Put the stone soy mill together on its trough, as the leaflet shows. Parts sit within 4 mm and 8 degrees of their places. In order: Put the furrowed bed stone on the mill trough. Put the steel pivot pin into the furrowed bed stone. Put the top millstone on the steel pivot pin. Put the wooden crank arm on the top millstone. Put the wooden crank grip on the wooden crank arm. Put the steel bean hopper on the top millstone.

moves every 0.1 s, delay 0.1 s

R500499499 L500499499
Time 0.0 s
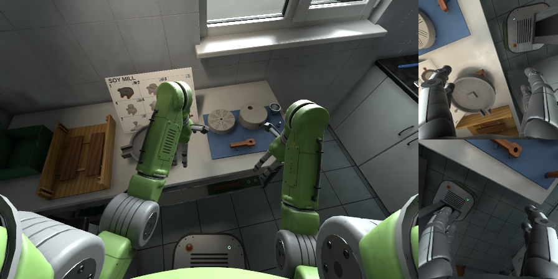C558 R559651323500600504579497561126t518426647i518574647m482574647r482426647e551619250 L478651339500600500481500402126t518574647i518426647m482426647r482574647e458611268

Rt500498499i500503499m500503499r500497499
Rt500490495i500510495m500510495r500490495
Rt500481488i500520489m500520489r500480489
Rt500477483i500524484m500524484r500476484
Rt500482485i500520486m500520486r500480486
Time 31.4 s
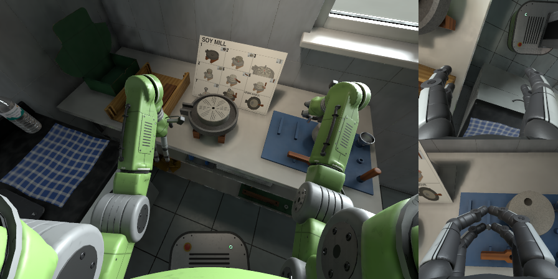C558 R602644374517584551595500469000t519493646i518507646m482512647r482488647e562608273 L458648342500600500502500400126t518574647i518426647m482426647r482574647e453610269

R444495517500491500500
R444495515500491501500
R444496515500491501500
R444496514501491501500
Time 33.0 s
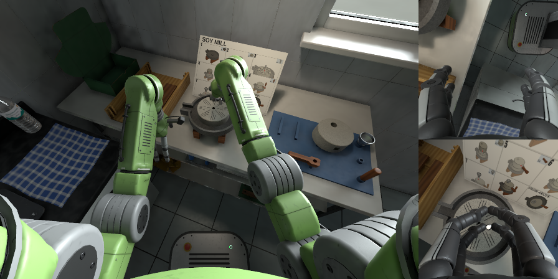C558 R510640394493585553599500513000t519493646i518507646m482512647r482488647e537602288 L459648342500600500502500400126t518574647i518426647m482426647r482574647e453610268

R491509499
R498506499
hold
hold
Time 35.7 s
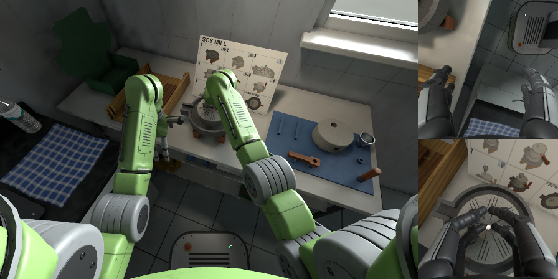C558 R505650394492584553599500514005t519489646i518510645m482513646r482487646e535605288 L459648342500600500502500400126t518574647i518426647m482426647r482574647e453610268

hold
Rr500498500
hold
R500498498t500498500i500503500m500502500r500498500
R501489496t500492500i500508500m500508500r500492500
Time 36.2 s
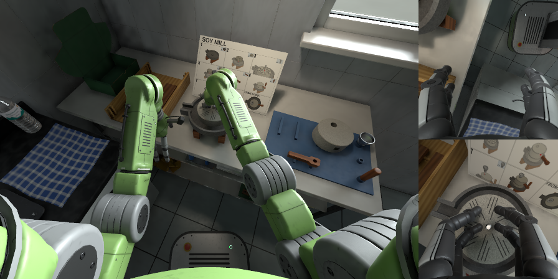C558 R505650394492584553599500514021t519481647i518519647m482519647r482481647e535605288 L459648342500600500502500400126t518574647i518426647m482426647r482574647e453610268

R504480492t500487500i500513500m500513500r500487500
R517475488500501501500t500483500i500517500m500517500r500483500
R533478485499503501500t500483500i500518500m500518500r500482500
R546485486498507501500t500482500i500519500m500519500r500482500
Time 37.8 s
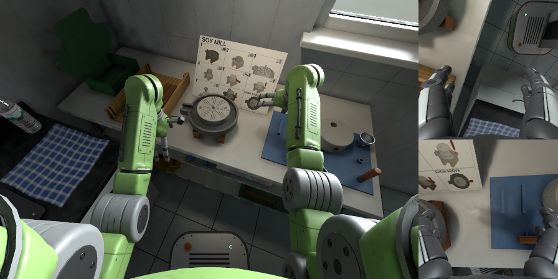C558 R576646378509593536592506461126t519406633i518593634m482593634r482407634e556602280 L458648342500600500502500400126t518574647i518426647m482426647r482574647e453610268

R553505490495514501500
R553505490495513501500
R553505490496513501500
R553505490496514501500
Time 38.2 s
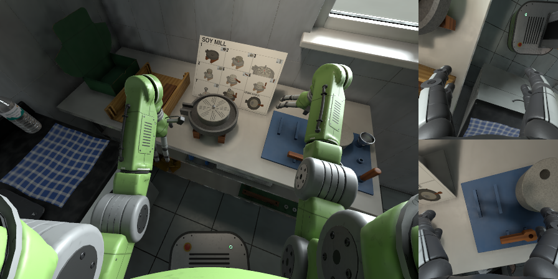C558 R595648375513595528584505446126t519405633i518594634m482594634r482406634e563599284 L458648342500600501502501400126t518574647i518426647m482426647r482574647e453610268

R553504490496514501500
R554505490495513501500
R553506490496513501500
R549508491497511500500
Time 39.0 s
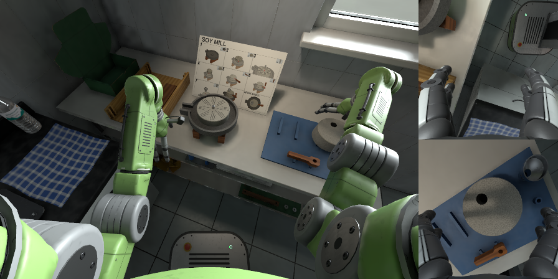C558 R638657367516598513562500422126t519406633i518594634m482594634r482406634e583593295 L458648342500600501502501400126t518574647i518426647m482426647r482574647e453610268

R506510499
R501505499
hold
hold
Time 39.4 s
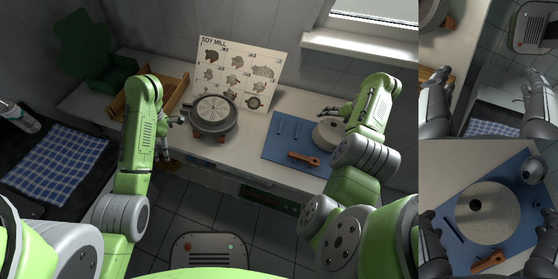C558 R640661367516598513562500421126t519406633i518594634m482594634r482406634e586594296 L458648342500600500502500400126t518574647i518426647m482426647r482574647e453610268

hold
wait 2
R498499500
hold
R498499499
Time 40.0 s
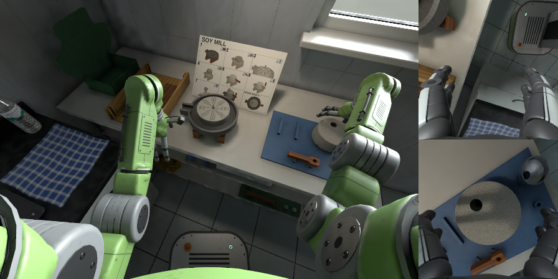C558 R640661367516598513562500421126t519405633i518594634m482594634r482406634e585594296 L458648342500600500502500400126t518574647i518426647m482426647r482574647e453610268

hold
hold
hold
R500507499t500506504i500495503m500495503r500505503e501507502 Le500499501
R500516500t500510506i500488507m500488507r500511507
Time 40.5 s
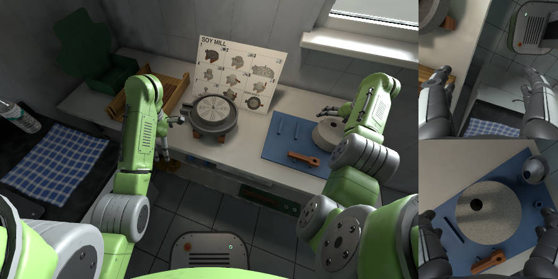C558 R640661367516598513562500421126t519406633i518594634m482594634r482406634e585595296 L458648342500600500502500400126t518574647i518426647m482426647r482574647e453610268

R500521500t500504502i500498501m500498501r500502501
R501519501t500504503i500493504m500493504r500508504
R500516500t500498499i500502499m500503499r500498499
R500510499
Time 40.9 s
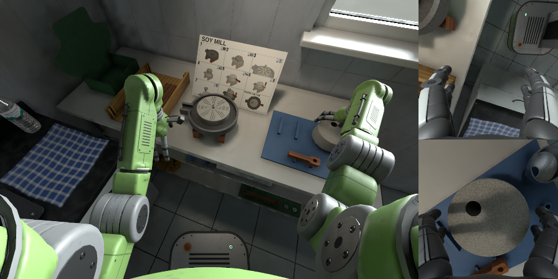C558 R641669368516598513562500421126t519413638i518586638m482586638r482414638e586598297 L458648342500600500502500400126t518574647i518426647m482426647r482574647e453609268

R499504499
hold
R499499499
Rt500502502i500499502m500496503r500503503
Rt500508506i500493505m500490506r500509506
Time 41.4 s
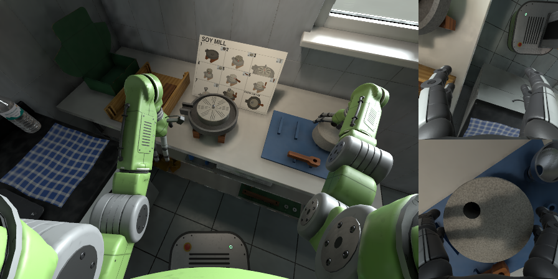C558 R641671368516598513562500421126t519411637i518588637m482589637r482411637e586599297 L458648342500600500502500400126t518574647i518426647m482426647r482574647e453609268

Rt500511508i500488508m500486508r500513508
Rt500512507i500486508m500487507r500514507
Rt500511504i500487505m500501499r500501500
Rt500504501i500489504m500489505r500512505
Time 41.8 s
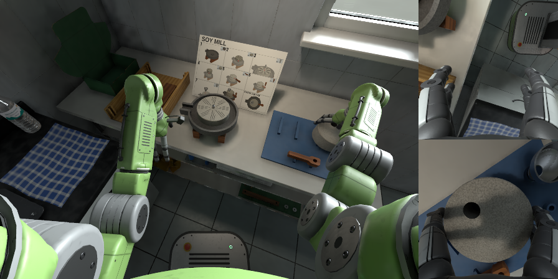C558 R641671368516598513562500421126t519420644i518581643m482583642r482417642e586599297 L458648342500600500502500400126t518574647i518426647m482426647r482574647e453609268

Rt500518505i500467509m500465510r500535510
Rt499532507i500445508m500442509r500558509
Rt499537507i500439506m500438507r500563507
Ri500439505m500441506r500561506
Rt499536506i500440505m500441506
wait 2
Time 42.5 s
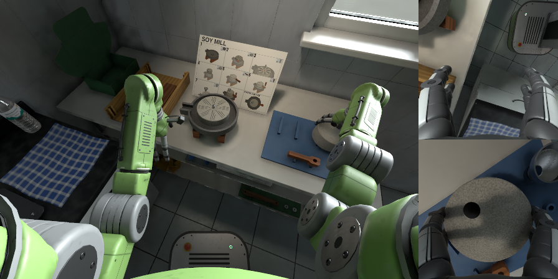C558 R641671368516598513562500421126t520424644i518577644m482579643r482421643e586599297 L458648342500600500502500400126t518574647i518426647m482426647r482574647e453609268

R499497499
R499492499e499501500
R498487499e498505499 Le500499501
R496480500
R487470502501499499500
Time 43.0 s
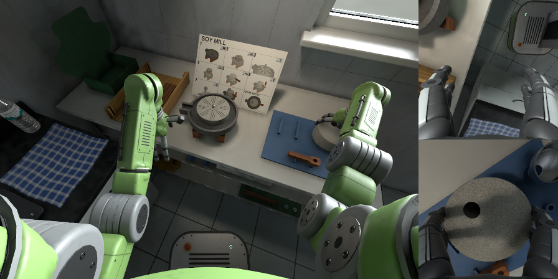C558 R640670367516598512562500421126t520423644i518577644m482579643r482421643e585599296 L458647342500600500502500400126t518574647i518426647m482426647r482574647e452608267

R477459504501497499500
R463455507501492499500
R452450507501488499500
R446457509501484500500
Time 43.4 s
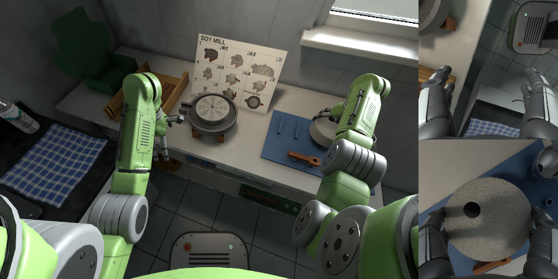C558 R631661368516598513566500425126t520423644i518577644m482579643r482421643e579598293 L457647341500600500502500400126t518574647i518426647m482426647r482574647e451608267

R445463510501482500500
R444473510500481500500
R444474510500481500500
R443474511501481500500
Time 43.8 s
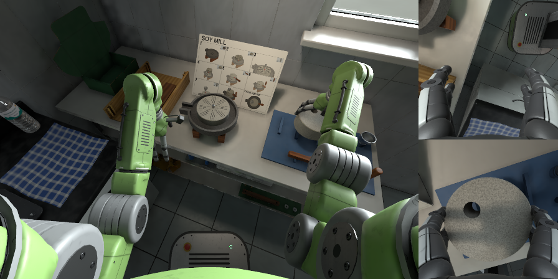C558 R613652371513598516580499440126t520423644i518577644m482579643r482421643e570597290 L458647341500600500502500400126t518574647i518426647m482426647r482574647e452608267

R442474510501480500500
R442473510501480500500
R443473510501480501500
R443473510501481501500
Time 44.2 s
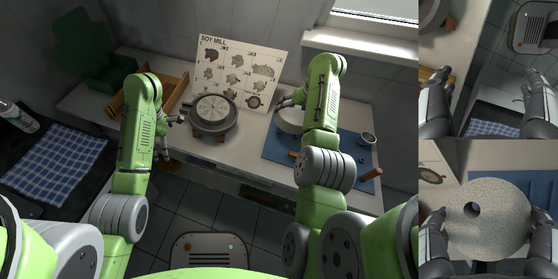C558 R587647376508598519594499467126t520423644i518577644m482579643r482421643e562596289 L458647341500600500502500400126t518574647i518426647m482426647r482574647e452608267

R443473510500481500500
R442473510501481500500
R443474509501481501500
R443475509501481501500
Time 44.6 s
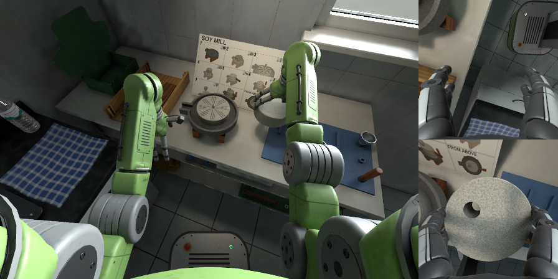C558 R564641381503598520600499494126t520423644i518577644m482579643r482421643e554593291 L458647341500600500502500400126t518574647i518426647m482426647r482574647e452608267

R443474509500480500500
R443476508500480500500
R443476508501481501500
R444478507501482501500
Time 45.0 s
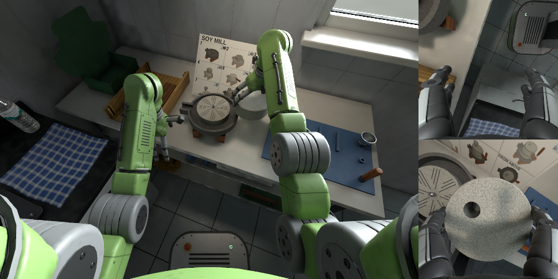C558 R541635385497598520597499522126t520423644i518577644m482579643r482421643e547589296 L458647341500600500502500400126t518574647i518426647m482426647r482574647e453608267

R445479507500482501500
R447482507500485500500
R451487507501488500500
R460496505501492501500
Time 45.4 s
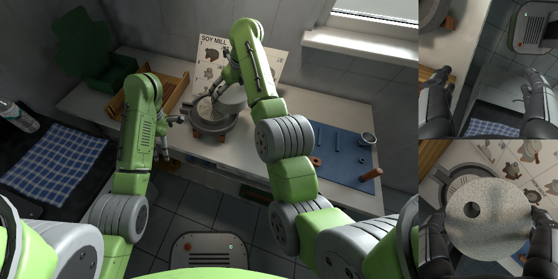C558 R518631389492598518589499546126t520423644i518577644m482579643r482421643e538584303 L459647341500600500502500400126t518574647i518426647m482426647r482574647e453608266

R471502502501496501500
R485503500
R495501499
R501496498
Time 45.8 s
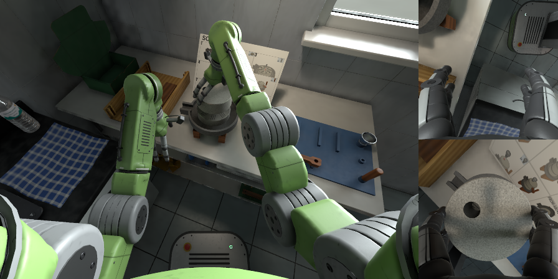C558 R505635391490598517585500553126t520423644i518577644m482578643r482421643e533583306 L459647341500600500502500400126t518574647i518426647m482426647r482574647e454608266

hold
hold
hold
hold
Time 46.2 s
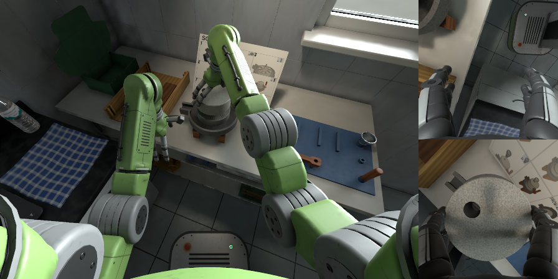C558 R505637392490598518585500552126t520423644i518577644m482579643r482421643e532584306 L459647341500600500502500400126t518574647i518426647m482426647r482574647e453608266

hold
R502489496
R502488495
R502488495
hold
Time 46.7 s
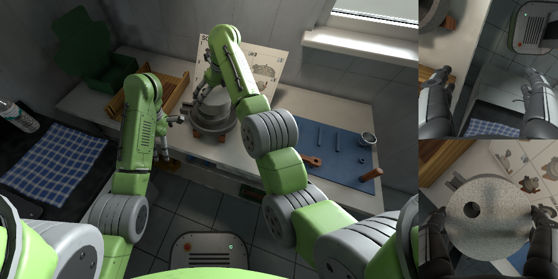C558 R505637391490598518585500552126t520423644i518577644m482579643r482421643e533584305 L459647341500600500502500400126t518574647i518426647m482426647r482574647e453608266

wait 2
R501492496500499500500
R501494495e500501502
R501496494e500509502 Le500500503
R501496494500499500500e500505502
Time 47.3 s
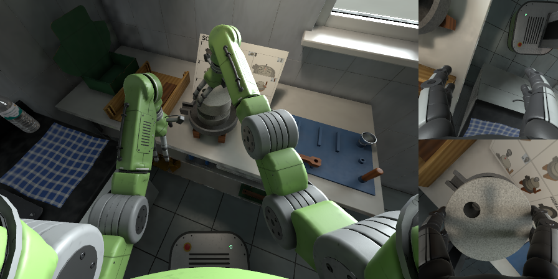C558 R505637391489598517585500553126t520423644i518577644m482579643r482421643e533585305 L459647341500600500502500400126t518574647i518426647m482426647r482574647e453607266

R501497495e499507502 Le500498503
R501498496e499506503
R501501497
R501502497
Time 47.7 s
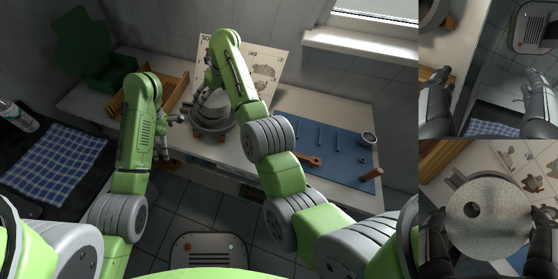C558 R505640390489598517584500554126t520423644i518577644m482579643r482421643e533590305 L459646341500600500502500400126t518574647i518426647m482426647r482574647e453607266

R500500497
R500506497t499527506i500454507m500455508r500546508
Rt500509503i500485505m500485505r500515505
R501502497t500499500i500501500m500501500r500500501
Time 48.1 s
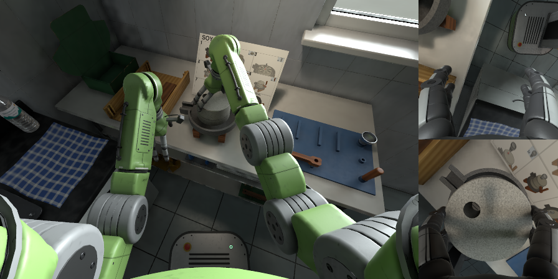C558 R505643391489598518584500554126t520423644i518577644m482579643r482421643e533592305 L459646341500600500502500400126t518574647i518426647m482426647r482574647e453607266

Rt500499500r500499499
Rt500499500i500501499m500501499r500499499
Rt500499500i500501499m500501499r500500499
R501504496499500499500t499495497i500505496m500505496r500496497
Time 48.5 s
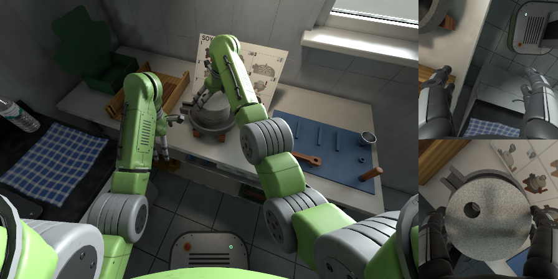C558 R505643392489598518584500554126t521420643i518580643m482582641r482417641e533592307 L459647342500600500502500400126t518574647i518426647m482426647r482574647e453607268

Rt498488492i500512492m500512492r500489493
Rt498492494i500512491m500512492r500489493
Rt499496497i500507495m500506496r500494496
Ri500500501m500499500r500500501
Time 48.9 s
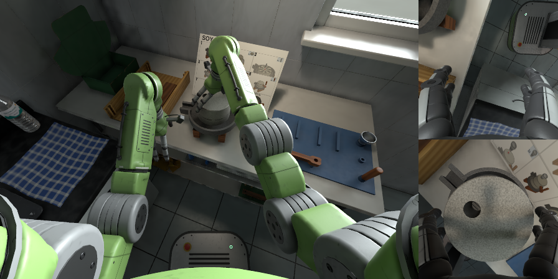C558 R505644391489598518584500554126t519412638i518587638m482589636r482411637e533592306 L459647342500600500502500400126t518574647i518426647m482426647r482574647e453607268

Rt500501501i500497502m500497502r500503502
Ri500497503m500496503r500504503
Rm500497503
Rr500502502
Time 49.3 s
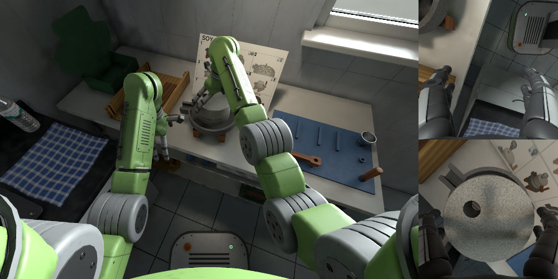C558 R505644391489598517584500554126t519411637i518589637m482590636r482410636e533592306 L459646342500600500502500400126t518574647i518426647m482426647r482574647e453607268

hold
hold
R500500500
R500501500
hold
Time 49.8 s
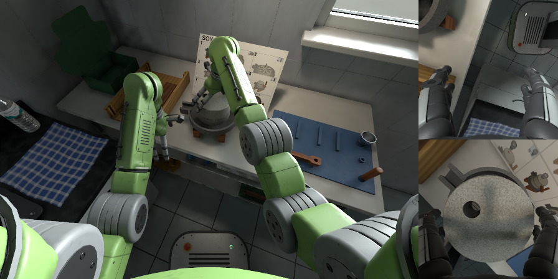C558 R505644392489598517584500554126t519412637i518588638m482588638r482412638e533592307 L459646342500600500502500400126t518574647i518426647m482426647r482574647e453607268

hold
hold
R502488498
R504478496t500503502i500496503m500497502r500505503
R513473490t500508506i500490506m500491506r500510506
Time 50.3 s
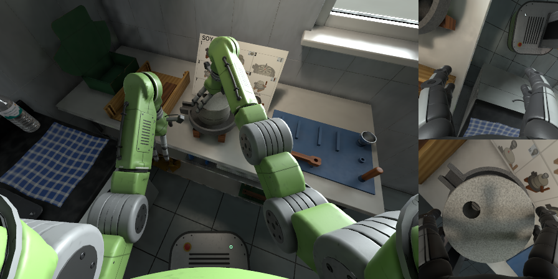C558 R505643391490598517584500554126t519412637i518588638m482588638r482412638e533592306 L459646342500600500502500400126t518574647i518426647m482426647r482574647e453607268

R525477484500498500500t500512508i500487508m500488508r500514508
R539487478500495501500t500511507i500487506m500488507r500512506e520510482 Le500499502
R547499475500493501500t500510504i500488504m500487504r500511504
R551509473500492501500t500508502i500489502m500487502r500510502
